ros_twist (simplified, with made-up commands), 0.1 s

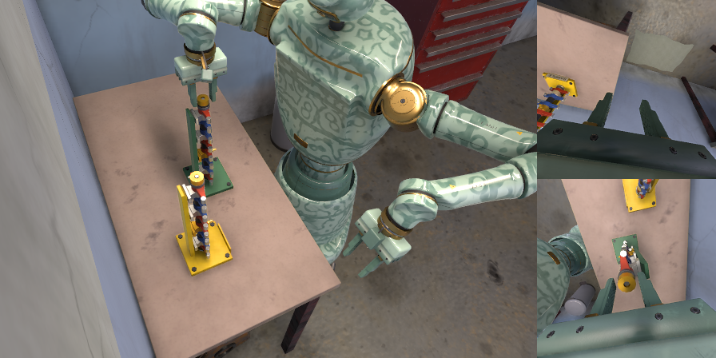R 436 -119 336, 1 1 -100, 97 -23 0, 39. L 405 400 206, 42 -9 -90, 21 98 0, 48. Base. Camera 869 511 1018, -46 -40 -80, -74 67 8

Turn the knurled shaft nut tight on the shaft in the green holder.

right_twist: {linear: {x: 0.004, y: 0.000, z: -0.001}, angular: {x: 0.00, y: 0.00, z: -0.03}}
right_gripper: {position: 0.000}
left_twist: {linear: {x: 0.000, y: 0.000, z: 0.000}, angular: {x: 0.00, y: 0.00, z: 0.00}}
left_gripper: {position: 0.048}
cmd_vel: {linear: {x: 0.000, y: 0.000}, angular: {z: 0.00}}
